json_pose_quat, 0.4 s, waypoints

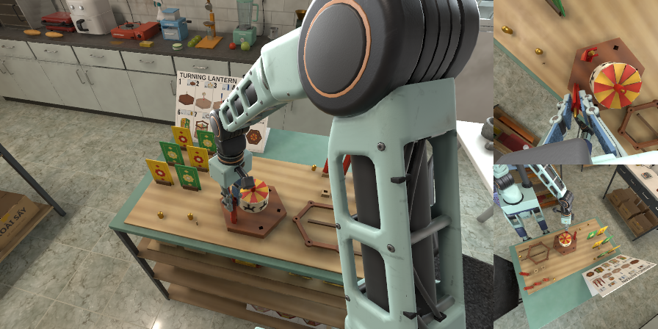R 395 298 143, -1 2 -100, 87 -49 -2, 17. Base. Camera -1 155 720, 68 17 -71, 25 -97 0
{"arm": {"position": [0.395, 0.298, 0.143], "rotation": [0.011, -0.864, -0.504, -0.001], "gripper": 0.017}, "base": [0.000, 0.000, 0.000]}

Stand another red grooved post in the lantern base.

{"arm": {"position": [0.395, 0.299, 0.141], "gripper": 0.008}}
